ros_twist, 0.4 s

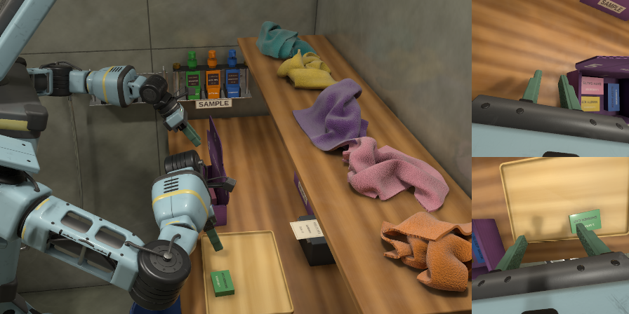R 493 -203 104, 31 -7 -95, -24 -97 0, 86. L 628 234 115, 51 -32 -80, -36 -92 14, 30. Base. Camera 76 -1160 937, 38 77 -51, 90 -44 1

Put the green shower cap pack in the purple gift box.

right_twist: {linear: {x: -0.061, y: -0.173, z: -0.038}, angular: {x: -0.01, y: -0.01, z: 0.02}}
right_gripper: {position: 0.086}
left_twist: {linear: {x: 0.000, y: 0.000, z: 0.000}, angular: {x: 0.00, y: 0.00, z: 0.00}}
left_gripper: {position: 0.030}
cmd_vel: {linear: {x: 0.000, y: 0.000}, angular: {z: 0.000}}
